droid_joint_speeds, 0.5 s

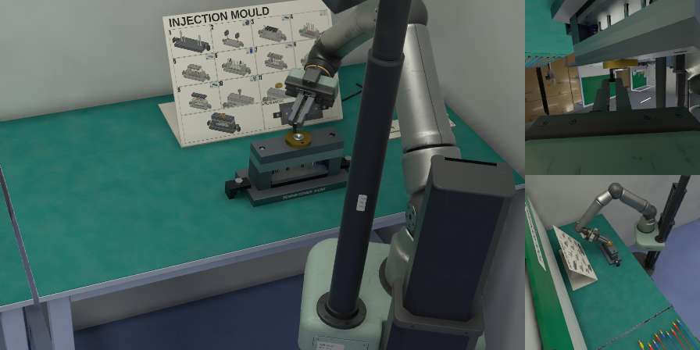R joints -18 48 5 86 34 106 29, 390 276 151, -90 25 -35, -27 -96 0, 9. Torso joints 470. Base. Camera -1151 245 1173, 79 5 -61, 11 -99 7

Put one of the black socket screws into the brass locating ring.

[0.00, 0.04, 0.00, 0.01, -0.01, -0.04, -0.03, 1.00, 0.000, 0.000, 0.000, 0.000]
